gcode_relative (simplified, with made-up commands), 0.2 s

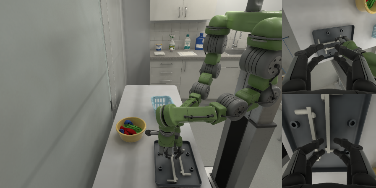R 382 120 60, 0 0 -100, 99 -11 0, 24, tips 18 -20 147, 18 20 147, -18 20 147, -18 -20 147. L 452 238 236, -8 -30 -95, -23 -92 31, 27, tips 18 22 146, 18 -22 147, -18 -22 147, -18 22 147. Base. Camera 593 808 821, -5 -89 -45, -100 6 -2

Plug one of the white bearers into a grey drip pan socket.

T1 G91 G1 X-0.6 Y-0.2 Z-4.1 A0.0 B0.0 C0.0 S24.1
T2 G91 G1 X0.0 Y0.0 Z0.0 A0.0 B0.0 C0.0 S28.0
